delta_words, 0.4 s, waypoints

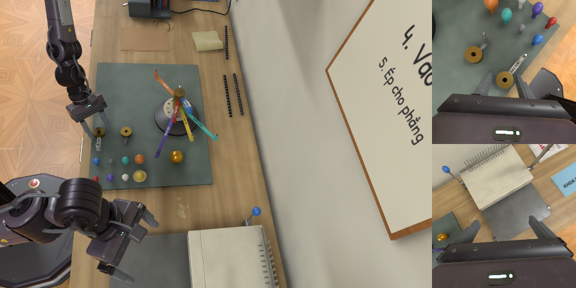R -46 703 141, 45 88 -16, -32 0 -95, 110. L -247 957 578, 33 87 -37, -74 0 -67, 52. Base. Camera 984, 14 85 50, 99 -16 0

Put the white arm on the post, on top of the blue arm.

R right 0 tipaway 0 L right 0 close 28 B500500500
